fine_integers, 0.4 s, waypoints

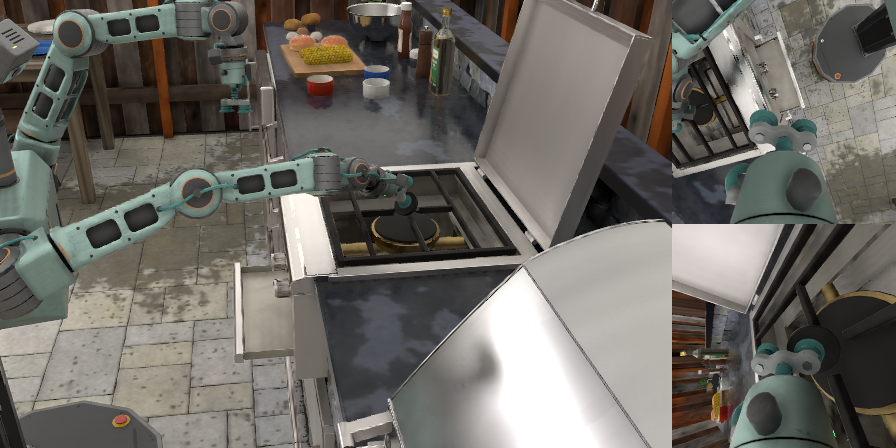R 895 -79 977, 84 30 -45, -16 -67 -73, 0. L 532 32 1164, -1 -20 -98, -71 69 -13, 40. Camera 310 -1402 1682, 26 84 -48, 96 -30 0
89475,-7919,97678,-21374,6828,-10970,0,53217,3248,116427,11670,-28047,2803,4000

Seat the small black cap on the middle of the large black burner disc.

89503,-8047,95677,-21095,6715,-11125,0,53209,3243,116429,11669,-28048,2807,4000
